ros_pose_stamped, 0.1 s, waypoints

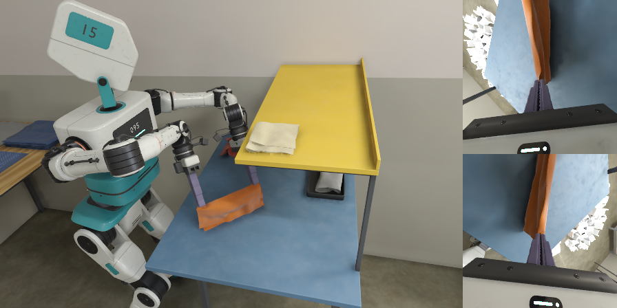R 405 -64 121, 35 -29 -89, 70 -56 46, 2. L 542 104 120, 35 -28 -89, -69 56 -45, 2. Base. Camera 887 -815 841, -36 77 -52, 92 37 -9
right_pose: {position: {x: 0.4048, y: -0.0642, z: 0.1205}, orientation: {x: 0.876, y: 0.421, z: 0.100, w: 0.212}}
right_gripper: {position: 0.0019}
left_pose: {position: {x: 0.5417, y: 0.1044, z: 0.1199}, orientation: {x: -0.420, y: 0.877, z: -0.210, w: 0.101}}
left_gripper: {position: 0.0024}
base: {forward: 0.0000, left: 0.0000, turn_left: 0.000}

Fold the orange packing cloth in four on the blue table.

right_pose: {position: {x: 0.3925, y: -0.0547, z: 0.1025}, orientation: {x: 0.879, y: 0.425, z: 0.097, w: 0.191}}
right_gripper: {position: 0.0000}
left_pose: {position: {x: 0.5303, y: 0.1140, z: 0.1018}, orientation: {x: -0.430, y: 0.877, z: -0.192, w: 0.092}}
left_gripper: {position: 0.0000}
